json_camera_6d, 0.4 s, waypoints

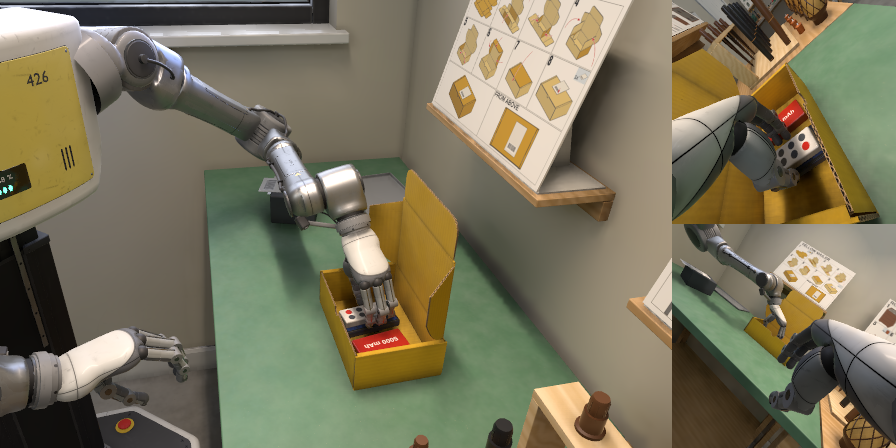R -253 220 783, 41 59 70, 71 -68 16, 45, tips 14 20 134, 25 81 136, 6 81 135, -12 81 131. L 57 160 1029, 11 86 51, -38 -44 82, 45, tips 13 -18 134, 25 -79 136, 7 -79 135, -11 -78 131. Base. Camera 1495, 3 -86 -51
{"right": {"position": [-0.253, 0.220, 0.783], "rotation": [-0.573, -0.430, 0.698, 0.711, -0.685, 0.161], "gripper": 0.045, "thumb": [0.014, 0.020, 0.134], "index": [0.025, 0.081, 0.136], "middle": [0.006, 0.081, 0.135], "ring": [-0.012, 0.081, 0.131]}, "left": {"position": [0.057, 0.160, 1.029], "rotation": [-0.920, 0.279, -0.275, -0.377, -0.437, 0.817], "gripper": 0.045, "thumb": [0.013, -0.018, 0.134], "index": [0.025, -0.079, 0.136], "middle": [0.007, -0.079, 0.135], "ring": [-0.011, -0.078, 0.131]}, "base": [0.000, 0.000, 0.000]}

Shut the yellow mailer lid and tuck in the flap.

{"right": {"position": [-0.253, 0.220, 0.783], "rotation": [-0.573, -0.429, 0.699, 0.711, -0.685, 0.162], "gripper": 0.045, "thumb": [0.013, 0.020, 0.134], "index": [0.025, 0.081, 0.135], "middle": [0.006, 0.081, 0.135], "ring": [-0.012, 0.081, 0.131]}, "left": {"position": [0.056, 0.130, 1.012], "rotation": [-0.921, 0.271, -0.280, -0.377, -0.439, 0.815], "gripper": 0.046, "thumb": [0.013, -0.020, 0.134], "index": [0.025, -0.082, 0.136], "middle": [0.007, -0.081, 0.135], "ring": [-0.011, -0.082, 0.131]}, "base": [0.000, 0.000, 0.000]}
